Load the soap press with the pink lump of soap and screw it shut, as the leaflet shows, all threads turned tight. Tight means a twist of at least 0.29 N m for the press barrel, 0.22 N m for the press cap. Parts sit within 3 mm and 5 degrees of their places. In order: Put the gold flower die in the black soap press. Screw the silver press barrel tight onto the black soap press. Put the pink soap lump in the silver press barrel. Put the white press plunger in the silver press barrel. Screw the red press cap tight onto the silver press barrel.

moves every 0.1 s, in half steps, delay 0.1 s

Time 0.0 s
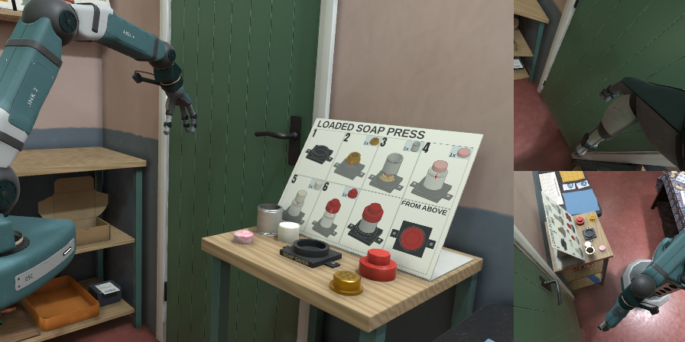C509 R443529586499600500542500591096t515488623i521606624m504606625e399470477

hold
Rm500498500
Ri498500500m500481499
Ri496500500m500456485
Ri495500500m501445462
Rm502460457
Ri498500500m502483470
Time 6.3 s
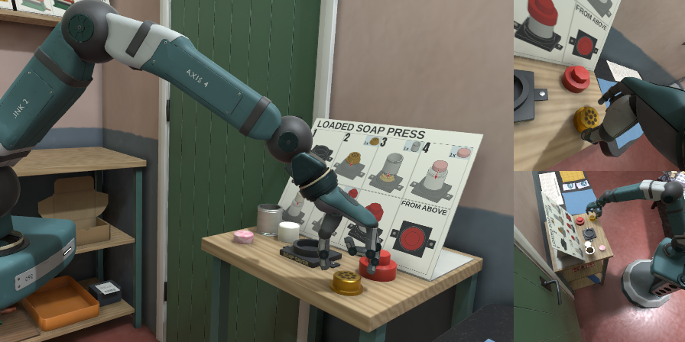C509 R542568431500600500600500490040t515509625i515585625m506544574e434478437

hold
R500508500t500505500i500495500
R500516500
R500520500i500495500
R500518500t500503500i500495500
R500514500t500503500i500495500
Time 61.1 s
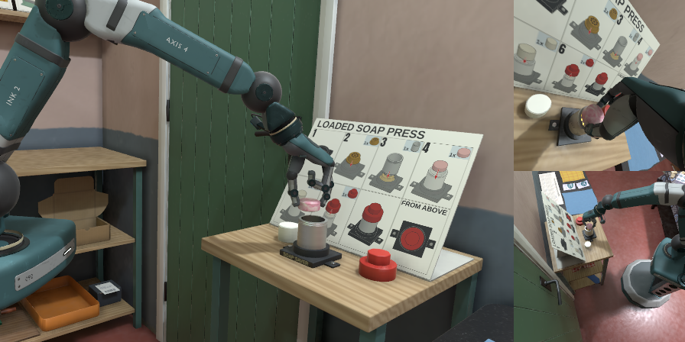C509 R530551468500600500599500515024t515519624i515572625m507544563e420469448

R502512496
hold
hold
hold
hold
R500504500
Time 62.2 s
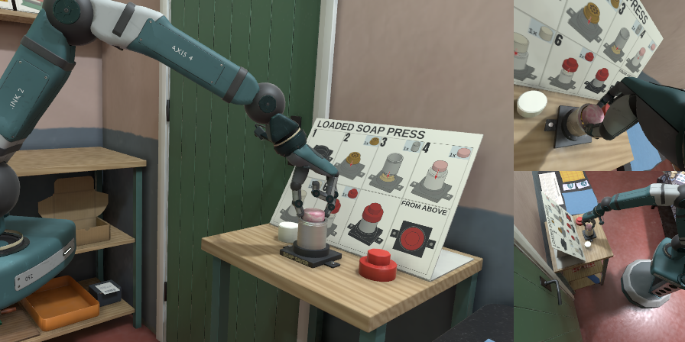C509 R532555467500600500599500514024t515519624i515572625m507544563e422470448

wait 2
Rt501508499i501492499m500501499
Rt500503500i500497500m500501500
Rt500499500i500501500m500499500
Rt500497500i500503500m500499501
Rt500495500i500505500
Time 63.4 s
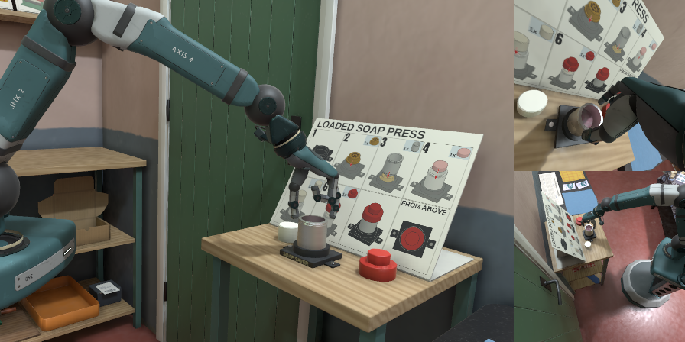C509 R532556467500600500599500514040t515508624i515585625m507543571e422470448

R500498500
R500486500
R498476504m500500501
R491480523500496500500
R482492546500490500500
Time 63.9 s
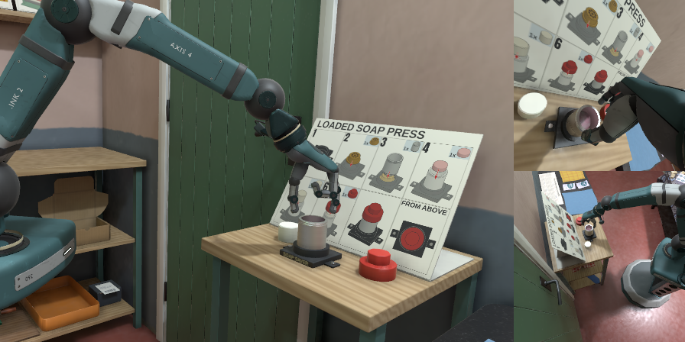C509 R531552468500600500599500514041t515508624i515585625m507544574e421470447

R474512565500486500500
R471524573500486500500
R473532571500486500500
R476536563500488500500
R480536550500490500500
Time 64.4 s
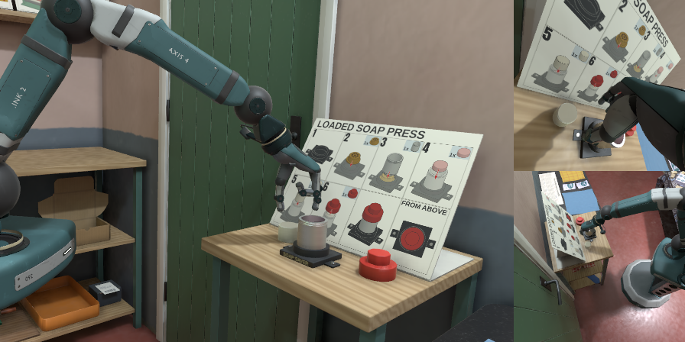C509 R525557485500600500596500527041t515508624i515585625m507544574e419469452

R485532538500492500500
R489528525
R494524515
R497514508
R500504502500500500500
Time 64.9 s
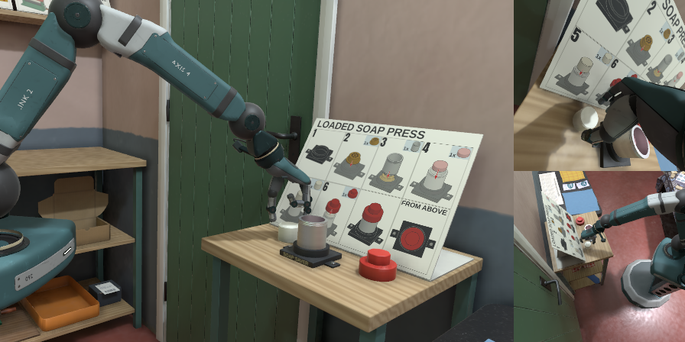C509 R522565492500600500595500531041t515508624i515585625m507544574e421471455

hold
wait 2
R500508500t500505500i500495500
R500516500
R500520500i500495500
R500518500t500504500i500495500
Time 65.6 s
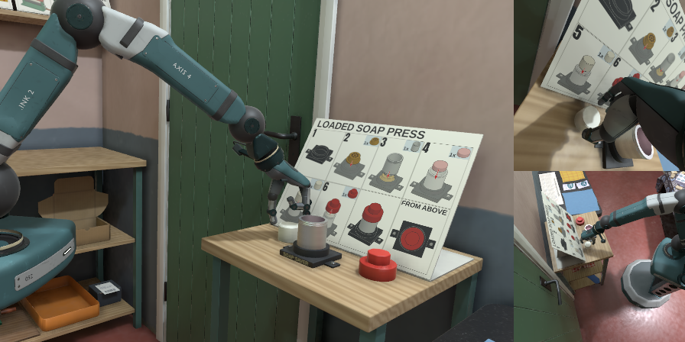C509 R522567492500600500595500531036t515511624i515582625m507544574e422471455

R500514500i500495500
R500510500t500503500i500495500
Rt500504500i500495500
Rt500504500i500495500
Rt501500500i500499500
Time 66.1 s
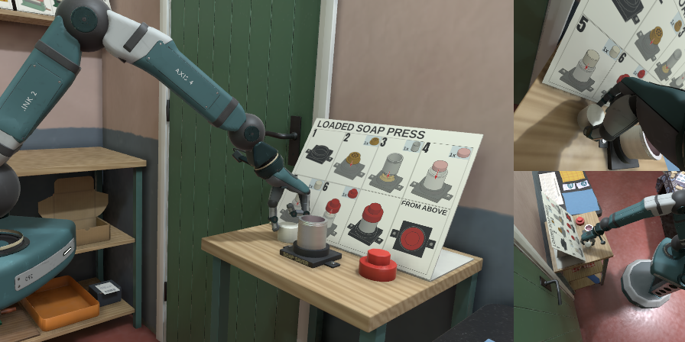C509 R522570492500600500595500531028t515516624i515575625m507544574e424472456

Rt501505499i501494499m500500499
Rt501510499i501489498m500500497
Rt501513498i502487497
Rm500500497
Rt501514498i502487498m500500497
R500498500i501487498m500500497
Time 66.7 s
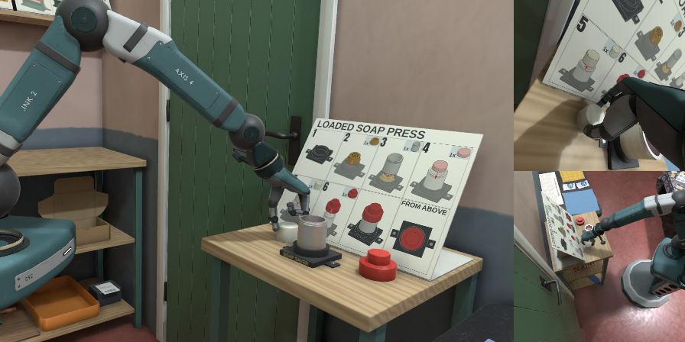C509 R522570492500600500595500531026t515517624i516573625m507544571e424472456

R500486500m500500497
R500470500
R501454496m500500497
R503440490500502500500
R509430479500504500500m500500497
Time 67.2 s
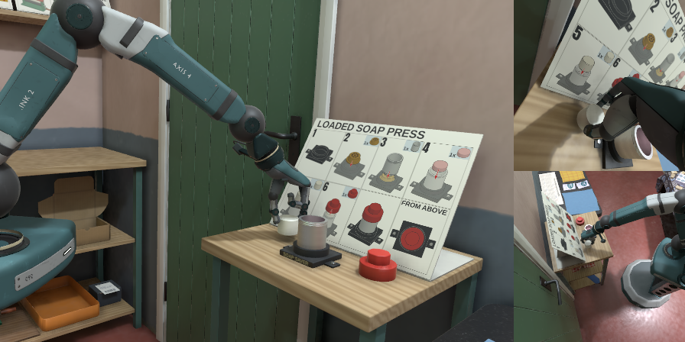C509 R522565492500600500595500531026t515517624i515573625m507544567e421471455

R514424468500506500500
R520432450500510500500
R524446437500514500500m500501498
R527468433500514500500
R527484433500512500500
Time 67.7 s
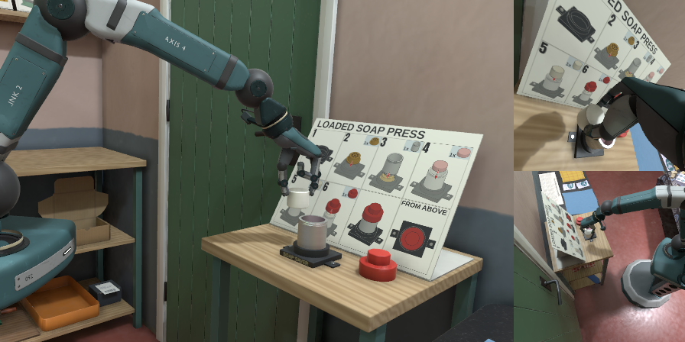C509 R526547481500600500597500524026t515517624i515573625m507544563e417468450

R524502441500512500500
R518512452500508500500
R512518469500506500500
R506520483
R503512492
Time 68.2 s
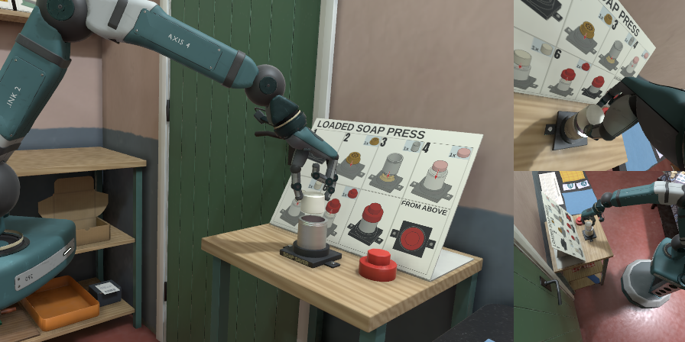C509 R532547468500600500599500514027t515517624i515573625m507545562e420469448

R501504496
hold
hold
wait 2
R500502498
R500506498500500500500
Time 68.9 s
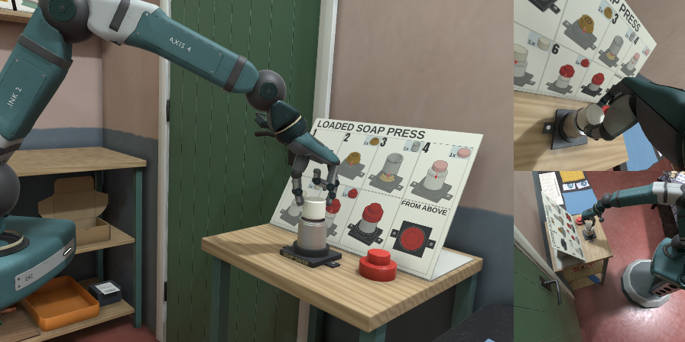C509 R532549467500600500599500514027t515517624i515573625m507545562e420469447

R500510498
R500512500
R500512500
R500510500
R500510500
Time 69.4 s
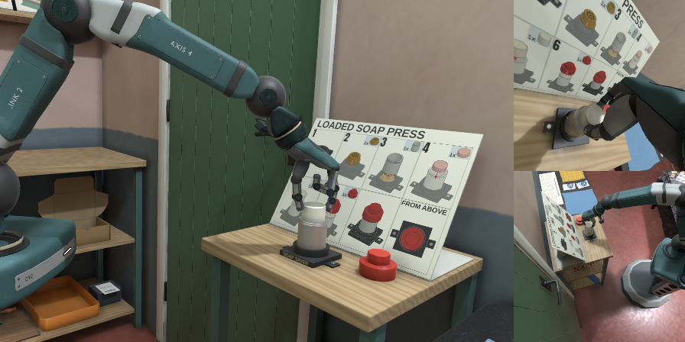C509 R532552467500600500599500514027t515517624i515573625m507545562e421470447

R500510500
R500512500
R500512500
R500510500
R500506500
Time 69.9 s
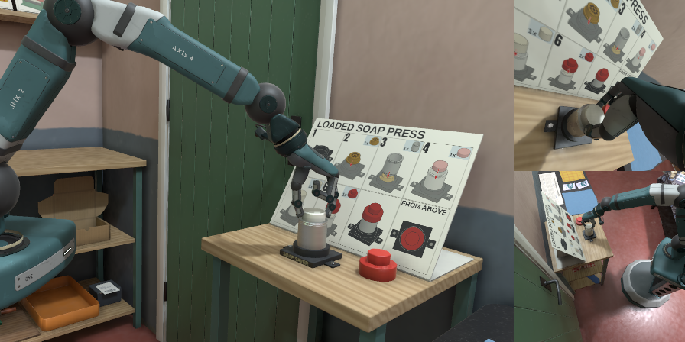C509 R532555467500600500599500514027t515517624i515573625m507545562e422470448

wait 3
R500500500t500507499i501493499
Rt500501500i500499500
Rt500498500i500502500
Rt500496500i500504500
Rt500492500i500509500m500499503
Rt500494500m500499507
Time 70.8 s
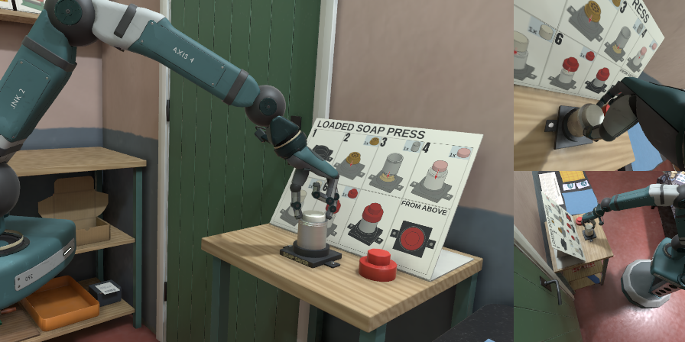C509 R532556467500600500599500514032t515514624i515576626m507545562e423471448

Rt500498500m500498507
Ri500501500m500500506
R500492498m500500505
R500478498t500501500
R513474490500502500500m500500503
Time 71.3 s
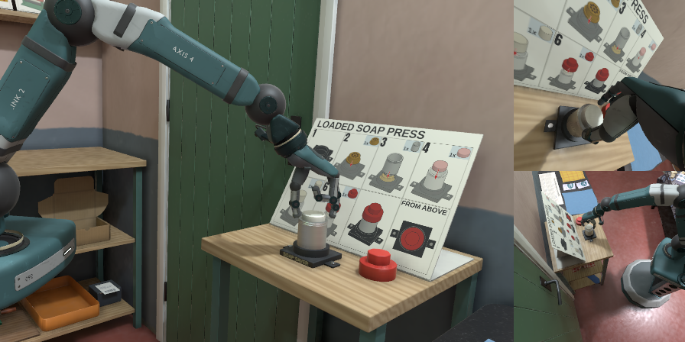C509 R532555467500600500599500514038t515510624i515583626m507543572e422471448

R539482475500506500500
R564500460500508500500
R577516449500510500500
R577524447500510500500
R571528450500510500500
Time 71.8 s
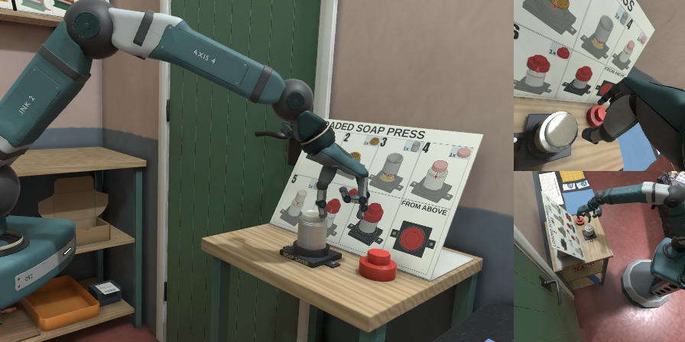C509 R546554458500600500600500507037t515510624i515583626m507543574e431476446

R560530457500508498500
R549532466
R533530476500504498500
R520526484
R509518491
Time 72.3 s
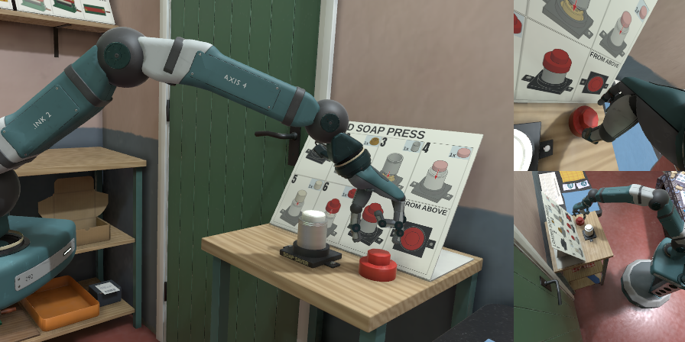C509 R559562449500600500600500501037t515510624i515583626m507543574e445487443

R502510496
hold
hold
R500508500t500505500i500496500
R500516500
R500520500i500495500
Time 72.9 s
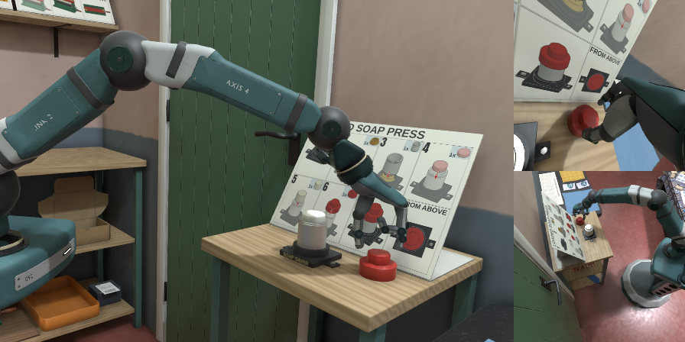C509 R560564448500600500600500501036t515511624i515582626m507543574e446489443

R500520500t500504500i500495500
R500516500t500504500i500494500
R500510500t500504500i500494500
R500506500t500504500i500494500
Rt500504500i500494500
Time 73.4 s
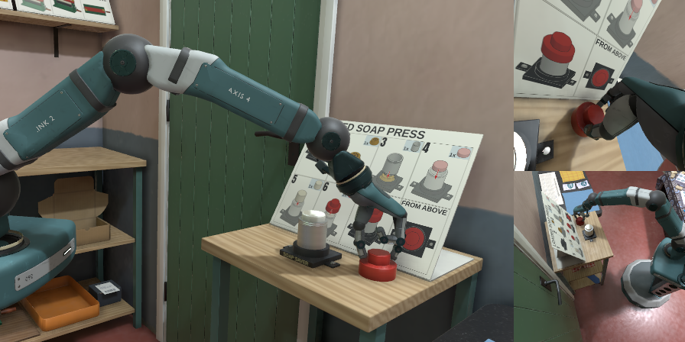C509 R560569448500600500600500501025t515518624i515574626m507543574e447490443

Rt500501500i500497500
Rt500506499i501492498m500500499
Rt501512498i502486497m500500497
Rt501516497i502484496
Rm500500497
Rt501517497i502483496m500500497
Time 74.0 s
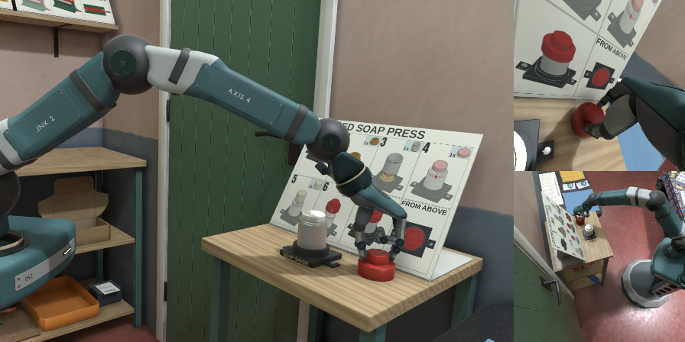C509 R560569449500600500600500501022t515520624i515570626m507543572e447490443

R500498498m500500497
R500484500m500500497
R500466500
R494446503m500500497
R487432508500498500500
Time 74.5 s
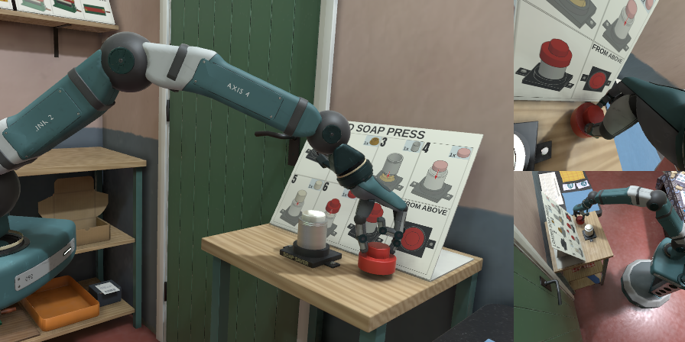C509 R560564449500600500600500501022t515520625i515570626m507543567e446489443

R473422519500496500500m500500497
R458420529500494500500
R441430539500494500500
R432446544500492502500t502517496m500501499
R429464548500490502500
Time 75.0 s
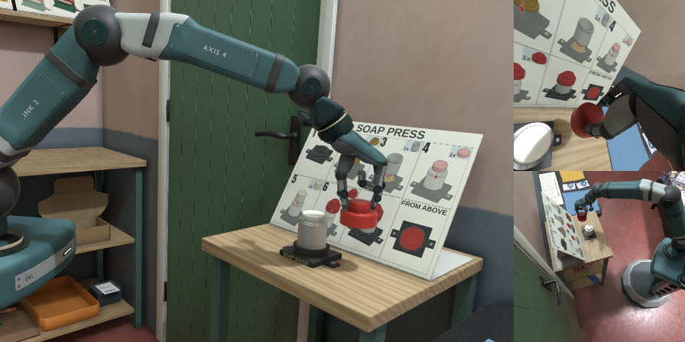C509 R549545456501600500600499506022t515520625i515570626m507543564e435478445

R432480546500490502500
R440496541500492500500
R453508534500494500500
R469516524500496502500
R482518514500498502500
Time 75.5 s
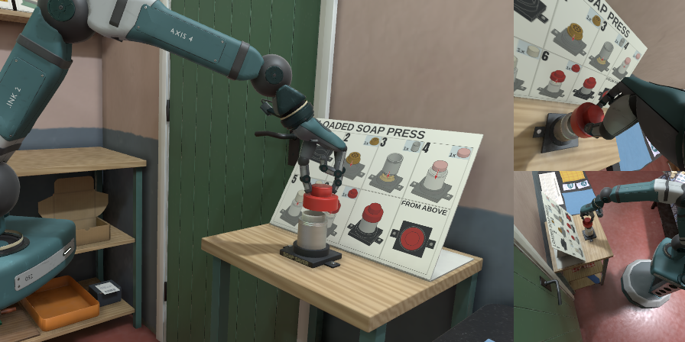C509 R534543466501600500599499514022t515520624i515570626m507544563e420470447

R491512507
hold
hold
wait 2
R500502500500500500500
R500504500
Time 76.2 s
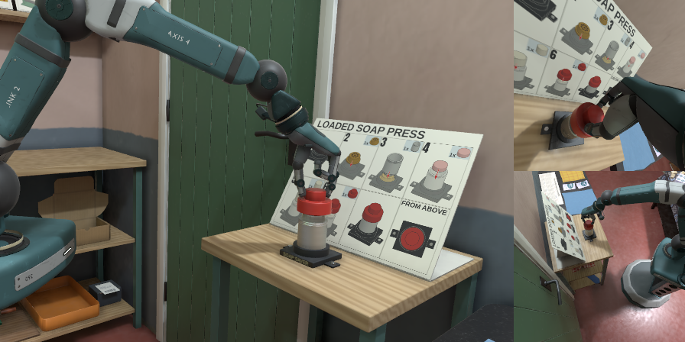C509 R532545467500600500599500514022t515520624i515570626m507544563e419469447

R500508500
R500510500
R500510500
R500510500
R500510500
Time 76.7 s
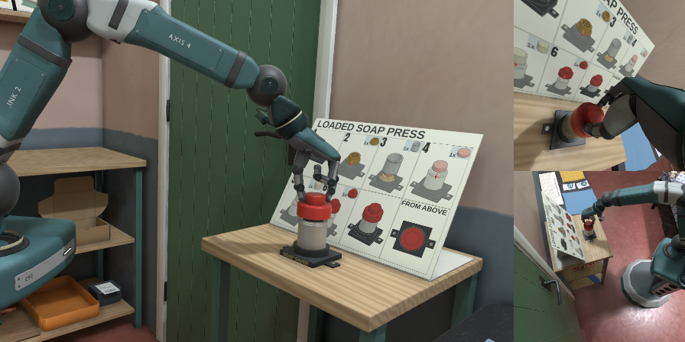C509 R532547467500600500599500514022t515520624i515570626m507544563e420469447

R500508500
R500504500
R500502500
hold
hold
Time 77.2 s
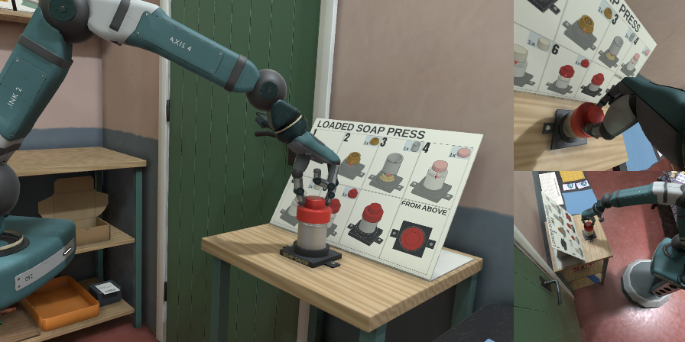C509 R532549467500600500599500514022t515520624i515569626m507544563e421470447

R498500500t501513498i502488497m500501499
R496500499t500504499i500496499m500501500
Rt500499500i500501500m500499500
R498500502t500496500i500502500m500499501
R496500518500496500500t500496500i500502500
R490500529500494500500
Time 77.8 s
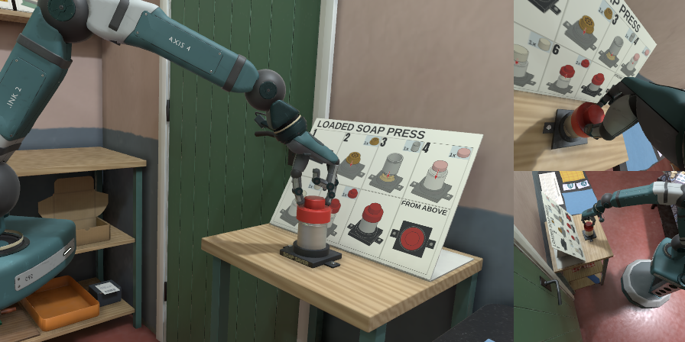C509 R532549468500600500599500514026t515518624i515573626m507544564e420469447

R478500511t500501500i500502500
R470500482500502500500m500499505
R487500456500508500500t500502500m500500506
R513502441500512502500i499494499m500500506
R534502456i499487499
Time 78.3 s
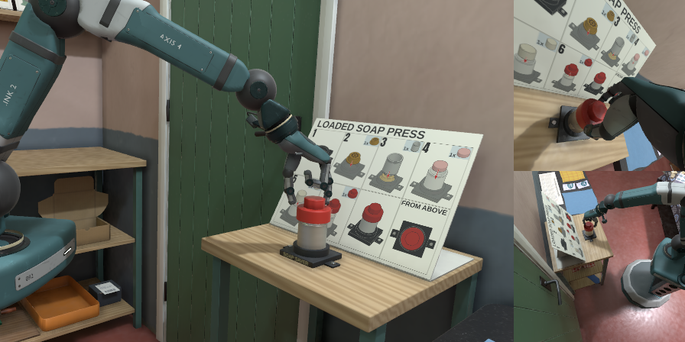C509 R528549466501600500599499514031t515518624i516585626m507544569e417468447

R546500490i500489499
R536502531500496500500i500498500m500500501
R515502554500490498500i500501500m499500502
R485500557500490498500t505505500i500502500
R464502542500492500500t509512500
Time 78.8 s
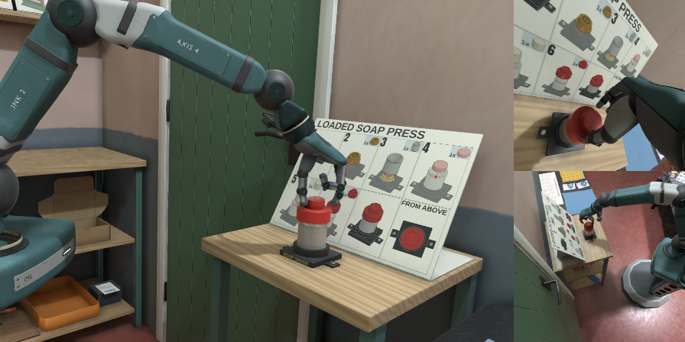C509 R535549469500600500599500516036t508508624i515574625m506544572e424471448

R457502503500498500500t507512500i500501500m500500501
R462498467502506498500t502503500
R487498446502512500500t499500500m500500501
R514502437500512502500t498498500
R534502456500508502500i499488499
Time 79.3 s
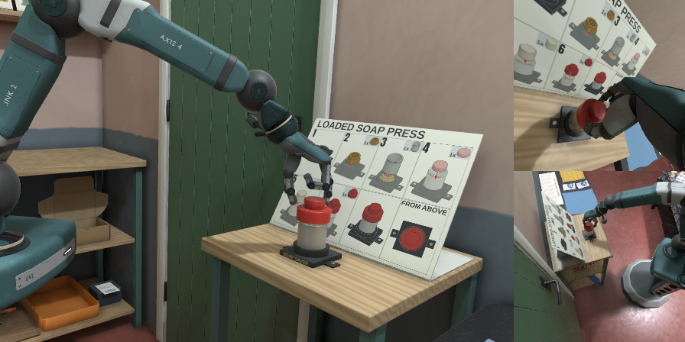C509 R528549466501600500599499513029t516520624i516585626m506543573e417468447

R546500490i499489499
R536502531500496500500i500497500
R514502552500490500500i500501500
R485500557500488498500t505505500
R466502544500492498500t509511500i500501500
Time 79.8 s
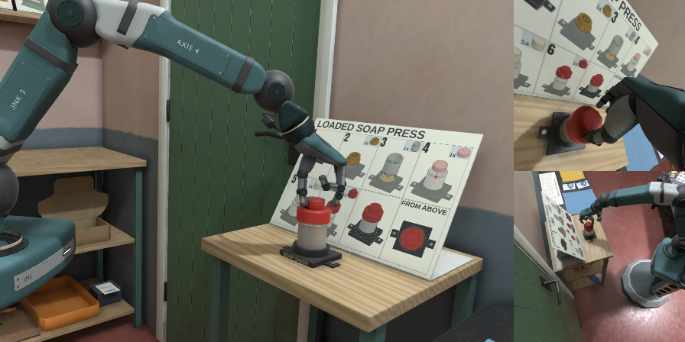C509 R535549469500600500599500515035t508508624i515574625m506543574e424471448

R457500503t507512500
R460498467500506500500t502504500
R487500446500510500500t499500500
R514502437500512502500
R534502454t499498500i499487500
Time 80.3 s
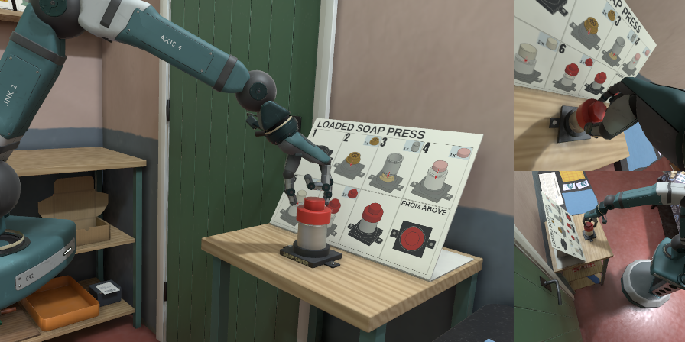C509 R528550466501600500599499514029t516520624i516585625m506544574e417468447

R546500490i499489499
R536502531500496500500i500497500m500500501
R513502554500490500500i500501500
R485500557500490498500
R466502544500492498500t509511500
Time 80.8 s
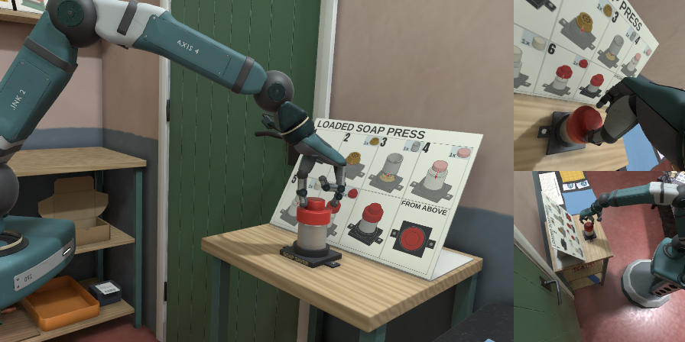C509 R535550469500600500599500516035t509508624i515574625m506543574e424471448

R457500503500498500500t507512500i500501500
R462498467500506500500t502504500
R487500446500510500500t499500500
R514502439500512500500t498498500
R534502456i498488499
